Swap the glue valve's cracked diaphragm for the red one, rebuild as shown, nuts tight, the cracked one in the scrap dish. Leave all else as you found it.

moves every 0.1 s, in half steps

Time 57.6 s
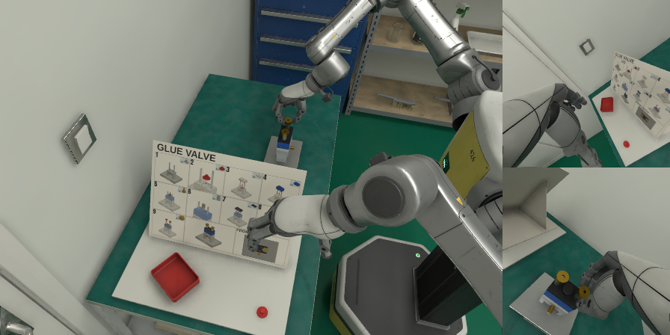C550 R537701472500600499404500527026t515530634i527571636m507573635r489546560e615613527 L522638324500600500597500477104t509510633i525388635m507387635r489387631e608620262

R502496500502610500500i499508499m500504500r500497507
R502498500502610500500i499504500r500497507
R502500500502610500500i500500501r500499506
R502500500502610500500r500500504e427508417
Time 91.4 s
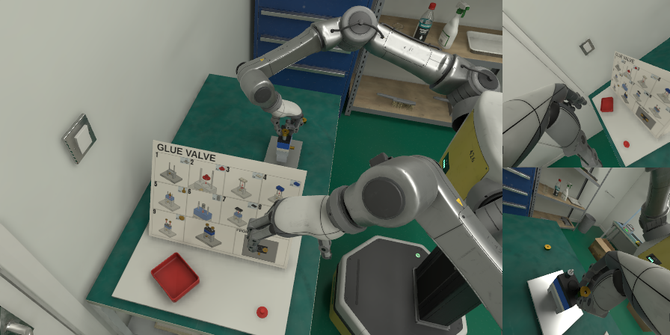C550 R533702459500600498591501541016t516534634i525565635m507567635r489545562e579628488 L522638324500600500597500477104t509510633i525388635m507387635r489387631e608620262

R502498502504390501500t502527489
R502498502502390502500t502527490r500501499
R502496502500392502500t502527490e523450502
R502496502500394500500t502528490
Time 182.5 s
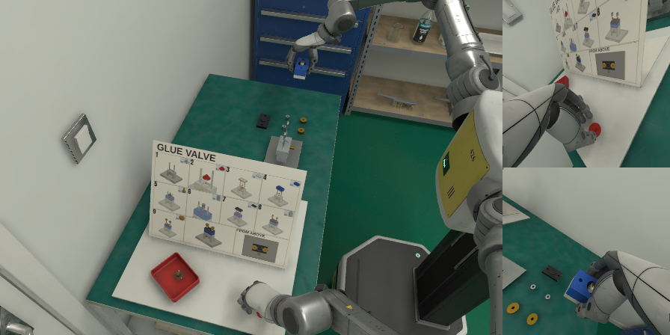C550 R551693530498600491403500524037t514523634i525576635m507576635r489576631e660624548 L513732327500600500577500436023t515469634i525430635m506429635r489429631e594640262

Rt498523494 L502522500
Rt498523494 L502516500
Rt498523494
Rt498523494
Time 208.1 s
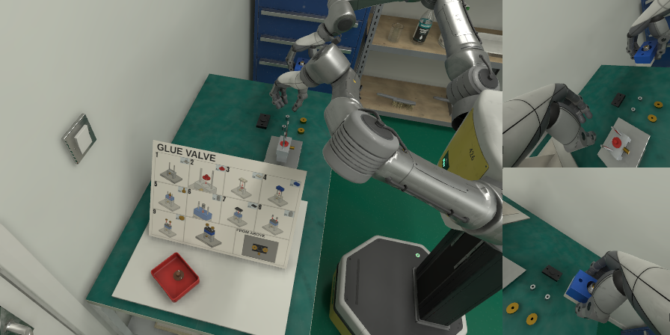C550 R551693531498600491403500524037t514523634i525576635m506576635r488576631e660624548 L535677464500600500577500437024t515470634i525429635m506429635r489428631e554614358

R499496482t500523494 L500428464500498500500
R494494465t500523494 L499430449500498500500
R489494449t500523494 L497436436498496500500
R484494432t500523494 L499446421498496500500e517470434
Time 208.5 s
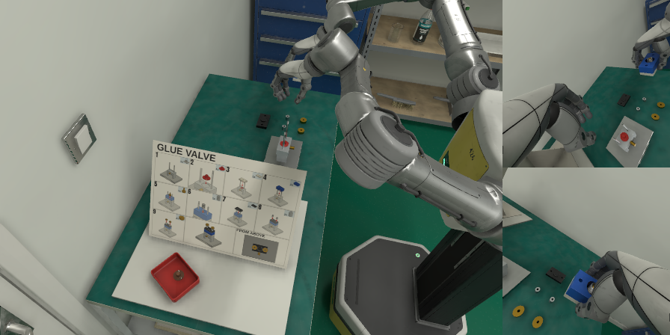C550 R550693525498600491403500524037t514523634i525576635m506576635r488576631e657623547 L534663455499600500579501438024t515470634i525429635m506429635r489428631e557607348

R482494420t500523494 L497458409500496500500e517476424
R481496414t500523494 L497474399500494500500
R480496410t500523494 L496486391500494498500
R480496410t500523494e435476475 L495494387498494498500
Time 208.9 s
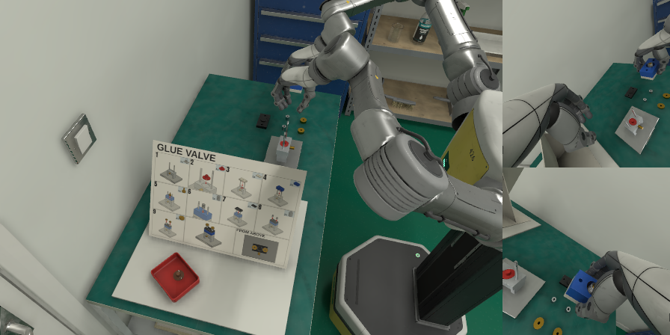C550 R546693508498600491403500524037t514523634i525576635m506576635r488576631e647620544 L533657435499600501581501441024t515470634i525429635m506429635r489428631e561604329

R480496410t500523494e432472469 L494498385498494498500
R479494412t500523494e431474465 L496498385498494500500
R481494412t500523494 L496500385500494500500
R481496412t500523494 L494502383500494498500
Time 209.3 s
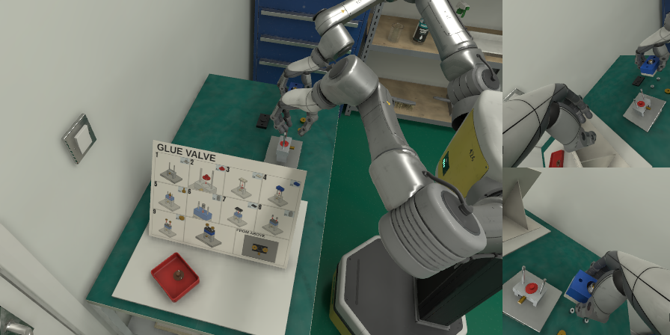C550 R541693490498600491403500524037t514523634i525576635m506576635r488576631e634614537 L532657412499600501583501444024t515470634i525429635m506429635r489428631e567606308

R480496410t500523494 L494506385498494498500e543518407
R479498412t500523494 L496510395498494498500e543518420
R481500416t500523494 L499516409e539522430
R484508428t500523494 L499520437
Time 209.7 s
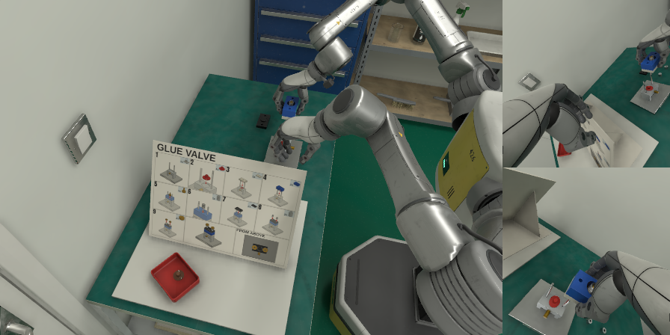C550 R537693472498600491403500524037t514523634i525576635m506576635r488576631e620611528 L531659391500600500585500448024t515470634i525429635m506429635r489428631e576610290

R488514443t500523494 L500520465498498500500
R495518468t500523494 L500512490
R498516488t500523494 L502504500
R502508498t500523494
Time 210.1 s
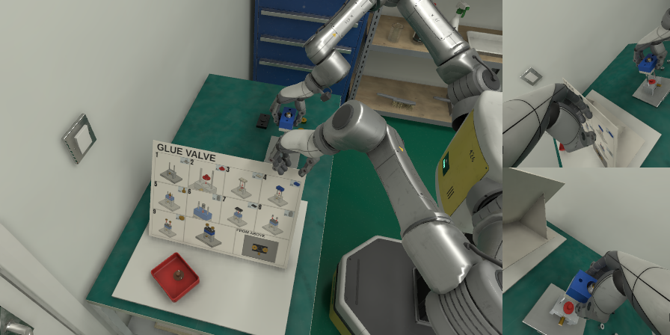C550 R534697464498600492403500524037t514523634i525576635m506576635r488576631e613611523 L531662386500600500586500448024t515470634i525429635m506429635r489428631e578612286

R504500499t499523494r501496499
Rt499523494
Rt499523494
Rt499523494
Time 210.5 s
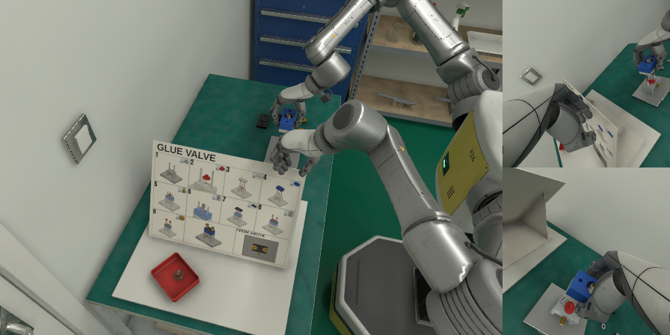C550 R535698464498600491403500524037t514523634i525576635m506576635r489576631e612611523 L531662386500600500586500448024t515470634i525429635m506429635r489428631e578612286

Rt499523494
R502496502t499523494 L502498502
R503498506t499523494 L503498504
Rt499523494
Rt499523494
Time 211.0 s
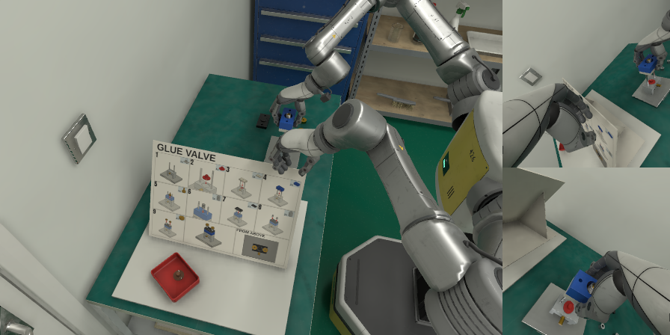C550 R535698465498600491403500524037t514523634i525576635m506576635r489576631e613611524 L531662387500600500586500448024t515470634i525429635m506429635r489428631e578612287

Rt499524494
Rt499524494
Rt499523494
R502496498498500498500t499523494
Rt499523494
R502502500t499524494
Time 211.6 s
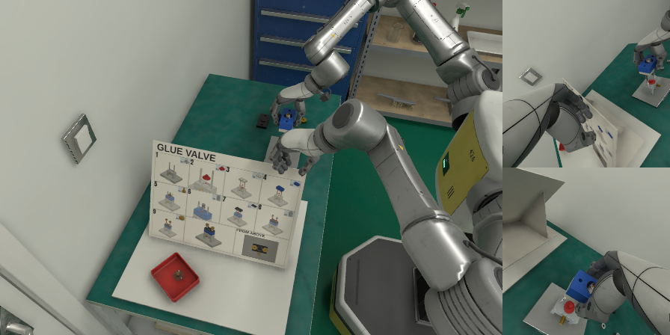C550 R534698464499600490403501524037t514523634i525576635m506576635r489576631e613612524 L531662387500600500586500448024t515470634i525429635m506429635r489428631e577612287

R504508499500498500500t499524494
R504510499t499523494
R502508502500500500500t499523494e493502495
R502508502t499524494
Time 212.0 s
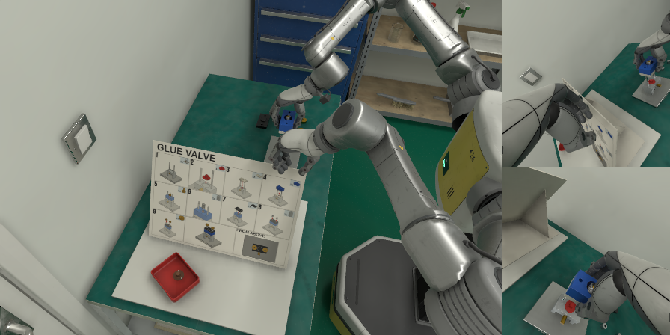C550 R535700464499600490403501523037t514523634i525576635m506576635r489576631e612612524 L531662387500600500586500448024t515470634i525429635m506429635r489428631e577612287

R502508500t499524494
R502508500t499524494
R502506500t499523494
Rt499523494
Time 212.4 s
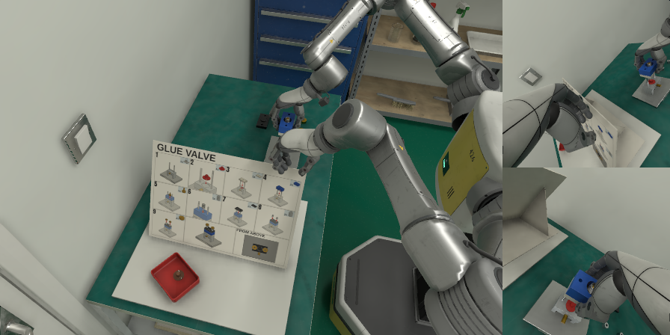C550 R534703465499600490403501523037t514523634i525576635m506576635r489576631e611613523 L531662387500600500586500448024t515470634i525429635m506429635r489428631e578612287

Rt499524494
R504498497t499524494
R504498499t499524494
Rt499523494
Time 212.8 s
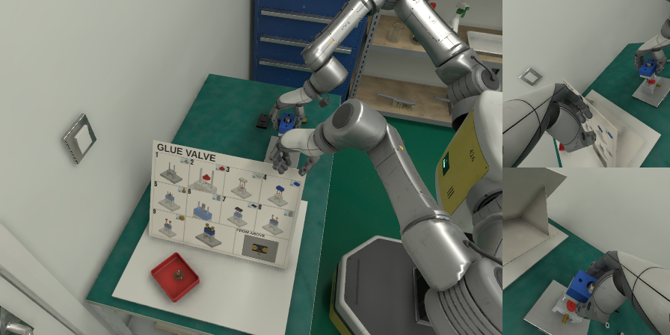C550 R535703464499600490403501523037t514523634i525576635m506576635r489576631e611613523 L531662387500600500586500448024t515470634i525429635m506429635r489428631e578612287

Rt499523494
R502498502t499523494
Rt499523494
R502498500t499524494
R502498500t499524494
R502504500t499524494
R502506500t499524493
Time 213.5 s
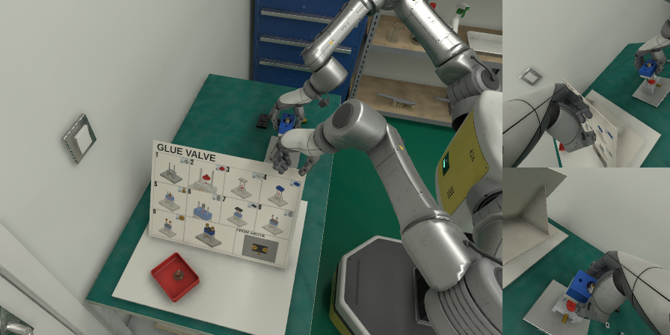C550 R534704465499600490403501523037t514523634i525576635m506576635r489576631e611614523 L531662387500600500586500448024t515470634i525429635m506429635r489428631e578612287

R504508499t499524493
R504508499t500524494m501494498
R504510499t499523494
R502508500t499523494m500494498
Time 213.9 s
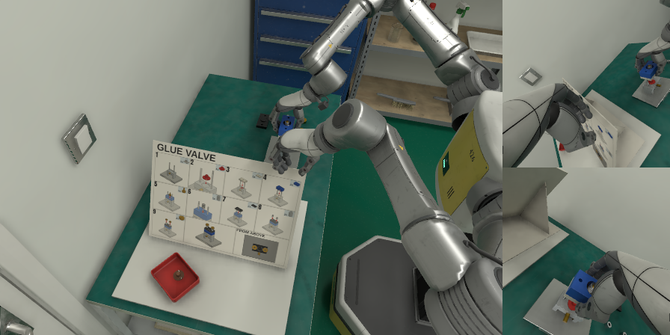C550 R535706464499600490403501523037t514523634i525576635m507576635r489576631e610615523 L531662387500600500586500448024t515470634i525429635m506429635r489428631e578612287

R502506500t500523494r499496499
R502504500t500523494
Rt500523494
Rt500523494r500496499
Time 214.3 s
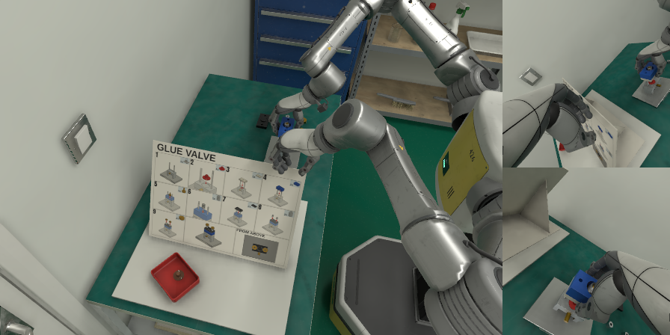C550 R534708464499600490403501523037t514523634i525576635m507576635r488576631e609616523 L531662387500600500586500448024t515470634i525429635m506429635r489428631e578612287

Rt500523494
Rt500523494
Rt500523494
Rt500523494
R504498499t500523494
R504502499t500523494
R504506499t500523494
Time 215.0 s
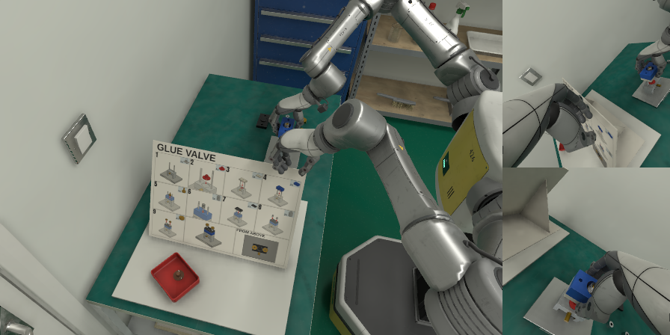C550 R535708464499600490403501523037t514523634i525576635m507576635r488576631e609616523 L531662387500600500586500448024t515470634i525429635m506429635r489428631e578612287

R502508500t500523494
R502510500t499523494
R502510500t499523494
R504508499t499523494
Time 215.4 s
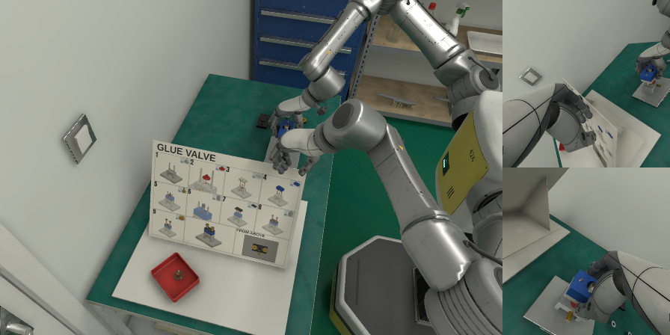C550 R534711464499600490403501523037t514523634i525576635m507576635r488576631e608617523 L531662387500600500586500448024t515470634i525429635m506429635r489428631e578612287

R504508499t499523494
R502508500t499523494
R502510500t499523494
R502508500t499523494
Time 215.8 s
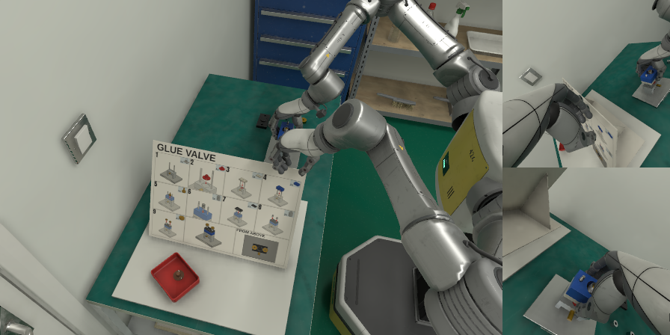C550 R534714464499600490403501523037t514523634i525576635m507576635r488576631e607619523 L531662387500600500586500448024t515470634i525429635m506429635r489428631e578612287

R504508499t499523494
R504508501t499523494
R502510502t499523494
R502510500t499523494
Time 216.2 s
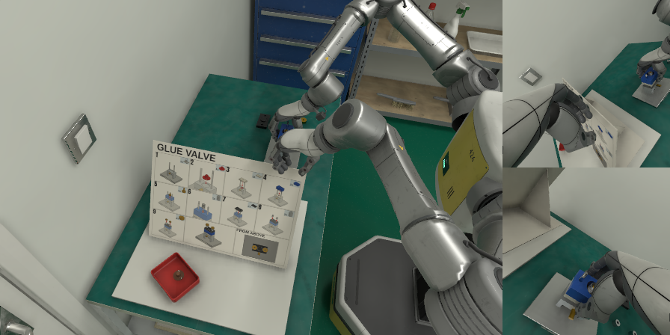C550 R535716464499600490403501523037t514523634i525576635m507576635r488576631e606620523 L531662387500600500586500448024t515470634i525429635m506429635r489428631e578612287

R502508500t499523494
R502508500t499523494e491502493
R502508500t499523494
R502508500t499523494
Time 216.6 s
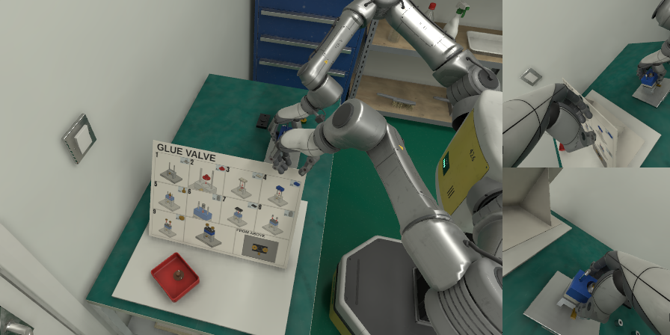C550 R534719464499600490403501523037t514523634i525576635m507576635r488576631e604621522 L531662387500600500586500448024t515470634i525429635m506429635r489428631e577612287

R504506499t499523494
R504504499t499523494
Rt499523494
R502500502t499523494
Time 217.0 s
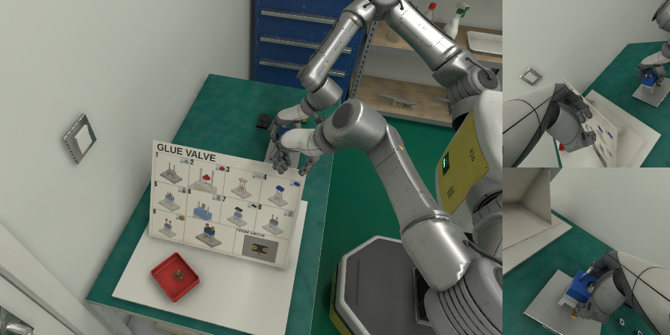C550 R535720464499600490403501523037t514523634i525576635m507576635r488576631e604622522 L531662387500600500586500448024t515470634i525429635m506429635r489428631e577612287

Rt499523494
R502498500t499523494
Rt499523494
Rt499523494
Rt499523494
Rt499523494r501496499
R504498499t499516497i499492498m500496499r500497499
Rt500504500i500498500m500499500r500499500
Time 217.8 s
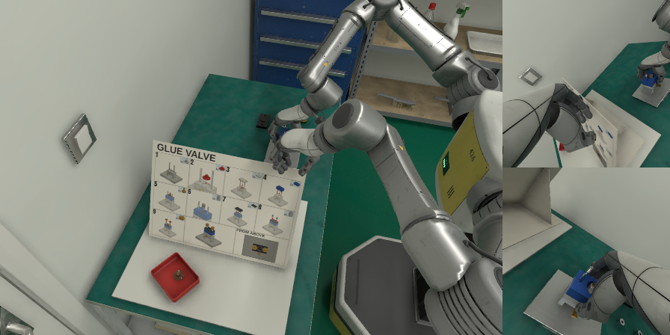C550 R535720464499600490403501523037t514523634i525576635m507576635r489576631e604622522 L531662387500600500586500448024t515470634i525429635m506429635r489428631e577612287

Rt500499500i500501500m500501500r499500500
R502498502r500501500
Ri500501500m500501500r500501500
Rt500500499i500501500m500501500r500502500
R502496500t500497500i500504500m500504500r500504500
R502486500t499496500i500505500m500505500r500505500
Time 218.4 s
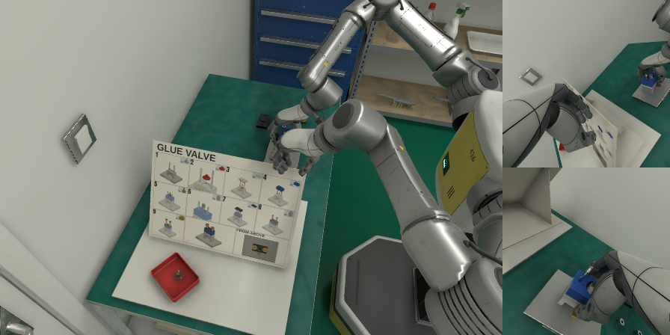C550 R535720464499600490403501523042t514520634i525579636m507579635r488579631e604622522 L531662387500600500586500448024t515470634i525429635m506429635r489428631e577612287

R502472500r500504500
R504454499t500499500
R504440499t500501500
R502434500
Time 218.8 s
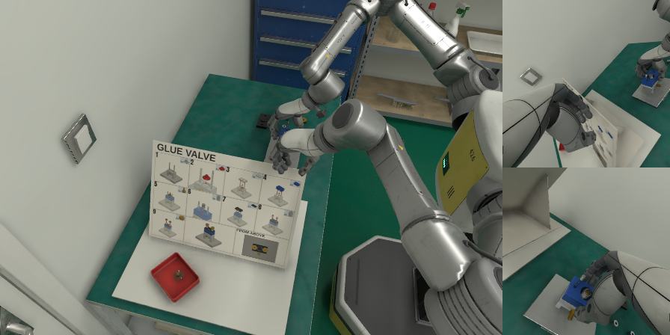C550 R535712464499600490403501523049t513518634i525583636m507583635r488583631e607617523 L531662387500600500586500448024t515470634i525429635m506429635r489428631e577612287

R502434500
R502436502e522472500
R501436504e522474500
R496438515e525480506
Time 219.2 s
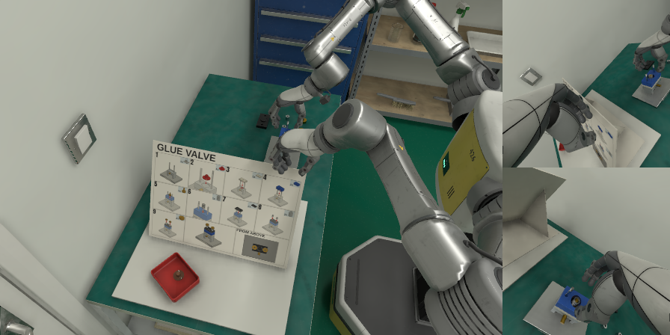C550 R535699465499600490403501523048t513519634i525583636m507583635r488583631e613611523 L531662387500600500586500448024t515470634i525429635m506429635r489428631e577612287

R491444532
R482464558
R473482582500502500500
R470496596
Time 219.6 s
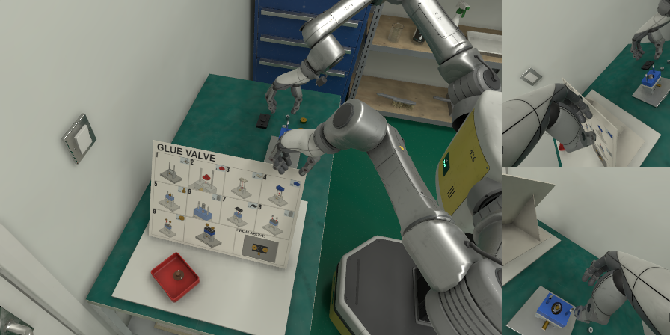C550 R531691475499600491403501524048t513519634i525583636m507583635r488583631e619612528 L531662387500600500586500448024t515470634i525429635m506429635r489428631e577612287

R467500601500502502500
R467506601
R468514599e508530521
R469534593500502502500
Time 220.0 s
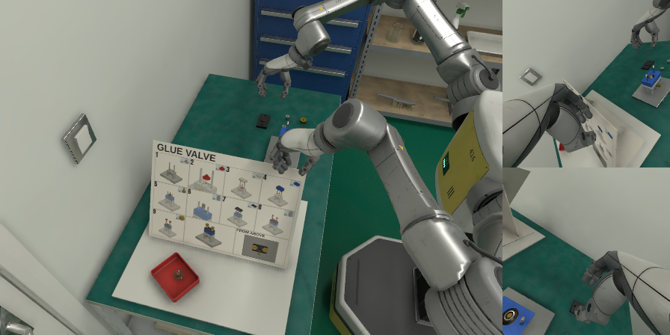C550 R523692496499600491403501524048t513519634i525583636m507583635r488583631e623618534 L531662387500600500586500448024t515470634i525429635m506429635r489428631e577612287

R473554582
R478576563
R485590543
R494600523502502502500
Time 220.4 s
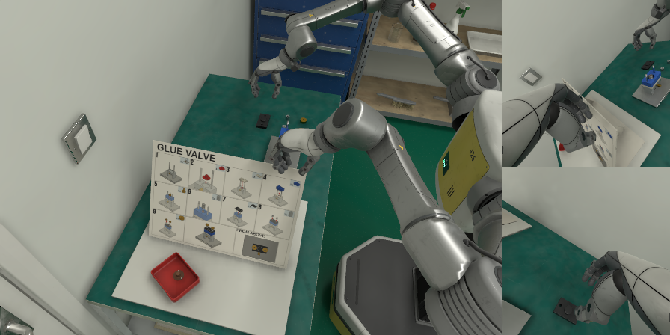C550 R518707510499600491403501525048t513519634i525583636m507583635r488583631e621627537 L531662387500600500586500448024t515470634i525429635m506429635r489428631e577612287

R499602508e466540494
R502594498e466538492
R502580498500500502500e470536493
R502556498
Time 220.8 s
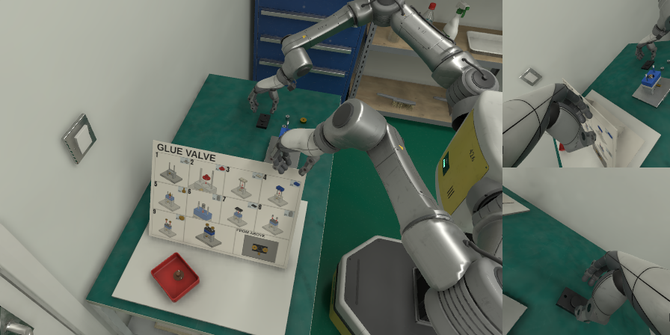C550 R518726511498600491403500525048t513519634i525583636m507583635r488583631e615635536 L531662387500600500586500448024t515470634i525429635m506429635r489428631e578612287

R502532498
R504512497
hold
hold
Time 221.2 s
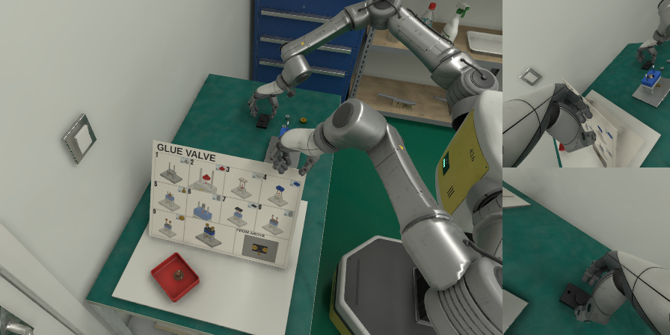C550 R518731511498600491403500526048t513519634i525583636m507583635r488583631e614637536 L531662387500600500586500448024t515470634i525429635m506429635r489428631e578612287

R502496498
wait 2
R502498498
R501496496
hold
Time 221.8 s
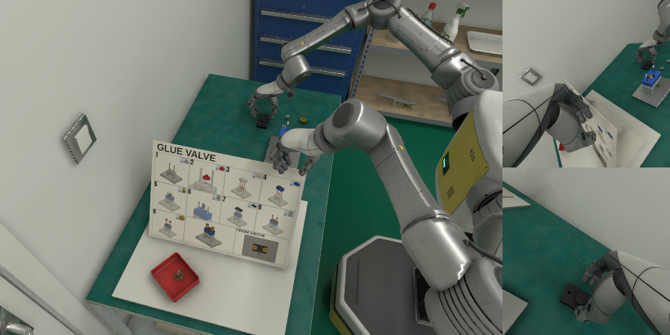C550 R518731511498600491403500526048t513519634i525583636m507583635r488583631e614637536 L531662387500600500586500448024t515470634i525429635m506429635r489428631e577612287

hold
hold
R502506500
R502514500
R502524500
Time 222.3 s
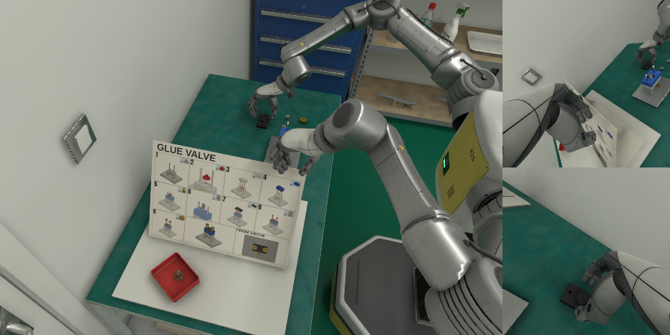C550 R518732511498600491403500525048t513519634i525583636m507583635r488583631e613637536 L531662387500600500586500448024t515470634i525429635m506429635r489428631e577612287

R502526500
R504522499
R504516497
hold
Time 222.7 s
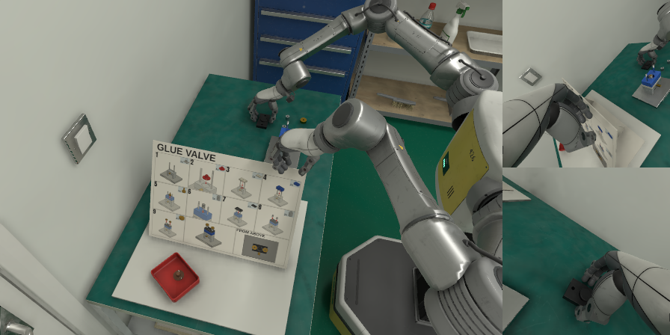C550 R518737511498600491403500526048t513519634i525583636m507583635r488583631e612640536 L531662387500600500586500448024t515470634i525429635m506429635r489428631e577612287

hold
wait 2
Rt500502500i500498500m500499500r500498500
Rt501505500i500494500m500495500r500495500
Rt501505500
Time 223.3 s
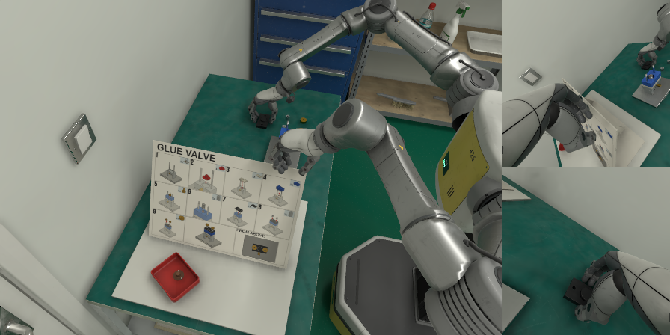C550 R518737511497600491403500526045t514520634i525581636m507582635r488581631e612640536 L531662387500600500586500448024t515470634i525429635m506429635r489428631e577612287

Rt501505500i500494500m500495500r500495500
Rt500499500i500497500m500495500r500495500
Ri500499500r500495500
Rt500501499i500498499m499500500r501500500
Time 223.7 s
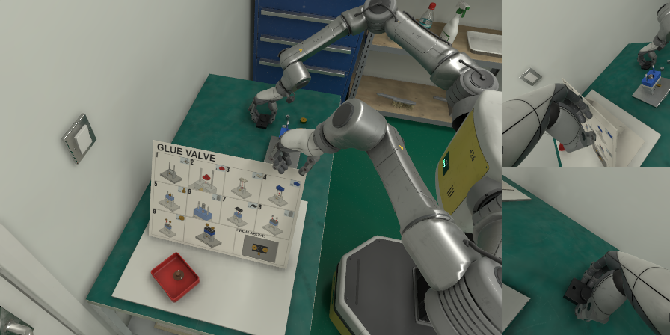C550 R518737511497600491403500526040t514520634i525577636m507576635r488576631e612640536 L531662387500600500586500448024t515470634i525429635m506429635r489428631e577612287

R502498500500498500500t501510499i499495499m500501500r500499500
R502488500t502517497i499492498m500499499
R502470500500500500500t502520496i499490498m500497499r500497499
R502440498500502500500t501518496i499489498m500496499r500496499
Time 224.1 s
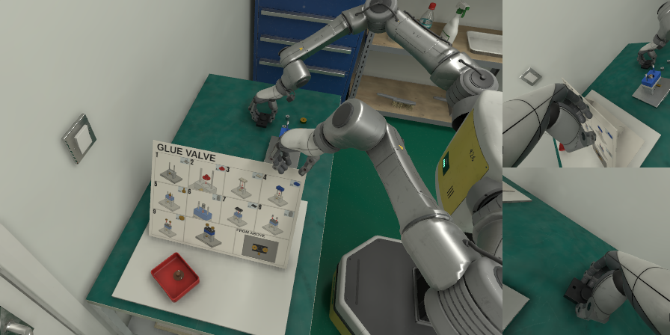C550 R518735511498600491403500525037t514523634i525576635m507577635r488577632e613639536 L531662387500600500586500448024t515470634i525429635m506429635r489428631e577612287

R504416497t501518496m500496499
R504396497t501517496e523458502
R505388493t501518496e524454500
R507386481t501518496e522452496
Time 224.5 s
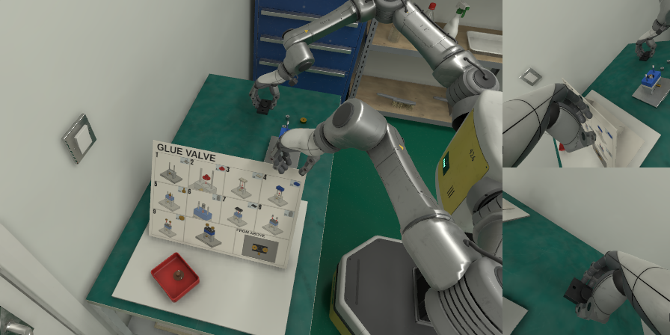C550 R518716511497600492403500526037t514523634i525576636m507577635r488576631e618630537 L531662387500600500586500448024t515470634i525429635m506429635r489428631e578612287

R512392463t501518496e519454493
R522408439t501517496e512452486
R531428420t501517496
R536452402500498498500t501518496
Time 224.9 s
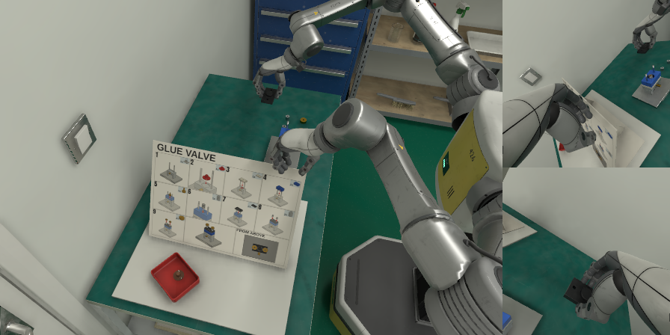C550 R522697500497600491403499526037t514523634i525576636m507577635r488576631e622620535 L531662387500600499586500448024t515470634i525429635m506429635r489428631e577612287

R539474394t501518496
R538490390t501517496
R538498390t501517496e465468459
R537504398500498500500t501517496
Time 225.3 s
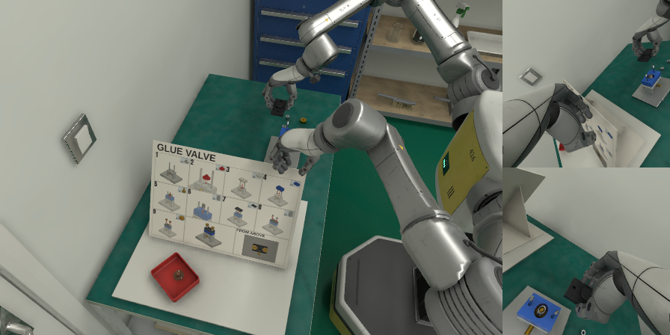C550 R529694478498600491403500525037t514523634i525576636m507577635r488576631e618613529 L531662387500600499586500448024t515470634i525429635m506429635r489428631e577612287

R534508413t500517496
R524514441t500517496
R513516467t500517496
R506512487t500518496
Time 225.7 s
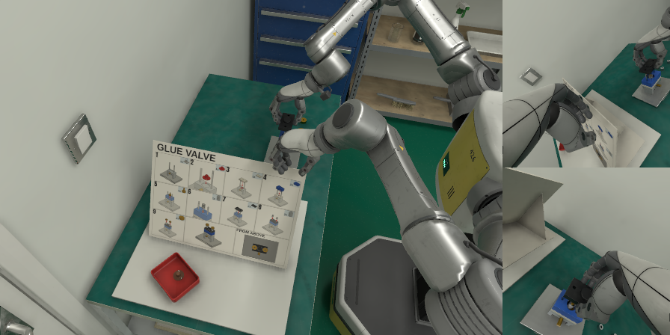C550 R534697465497600492403500524037t514523634i525576636m507577635r488576631e613610523 L531662386500600500586500448024t515470634i525429635m506429635r489428631e577612287

Rt500518496
Rt500517496
Rt500517496
Rt500517496
Rt500517496
R502500502t500517496
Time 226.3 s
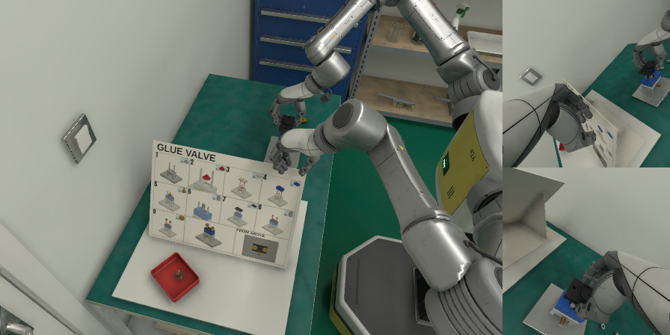C550 R534697464498600491403500524037t514523634i525576636m507577635r488576631e612610523 L531662387500600500586500448024t515470634i525429635m506429635r489428631e577612287

R503500504t500517496
Rt500517496
Rt500517496
Rt500517496
Rt500517496
Rt500517496
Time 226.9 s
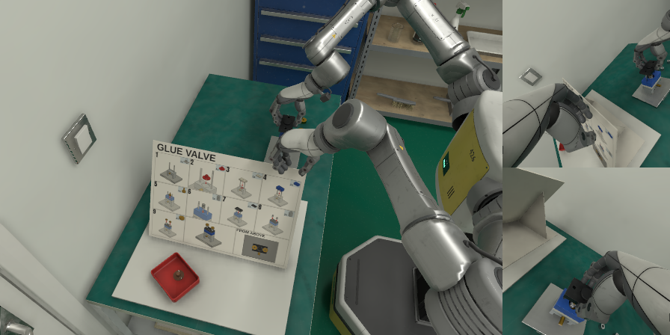C550 R534698465498600491403500524037t514523634i525576636m507577635r488576631e613611523 L531662387500600500586500448024t515470634i525429635m506429635r489428631e577612287

R504498499501498504500t500517496i499489497
R504500499499496504500t499517496
R504506499t499517496
R504510499t499518496
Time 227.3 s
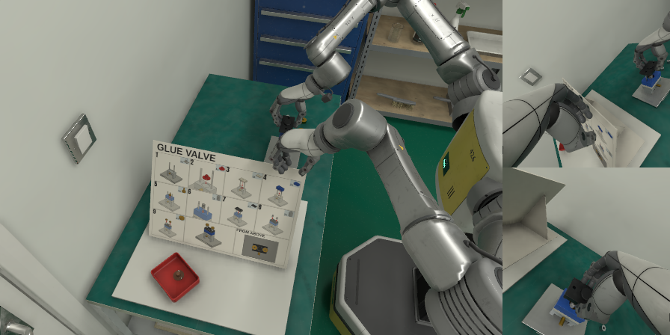C550 R535699464496599491403498522037t514523634i525576635m507577635r488576631e613611524 L531662387500600500586500448024t515470634i525429635m506429635r489428631e577612287

R502512500t499518497
R502510500t499518497
R502510500t499518496
R504508499t499518496
